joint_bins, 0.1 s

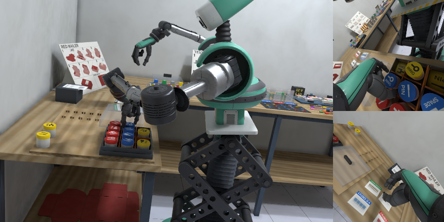R joints 83 101 -57 125 101 -65 2, 417 -341 1044, 1 0 -100, 91 41 1, 16, tips 15 31 124, 24 62 125, 6 62 125, -10 40 66, -22 39 59. L joints 72 52 -74 113 106 -73 -64, 374 82 862, 0 -1 -100, 47 88 -1, 37, tips 15 -11 124, 15 -82 125, 6 -44 72, -10 -41 63, -22 -40 57. Torso joints 221. Camera 169 1317 1298, 5 -96 -28, -99 -9 13

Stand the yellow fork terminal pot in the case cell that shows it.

128 128 128 128 128 128 128 43 128 128 128 128 128 128 128 128 128 128 128 128 128 128 128 130 128 131 127 131 125 131 97 128 128 128 128 128 128 128 128 128 128 128 128 128 128 128 128
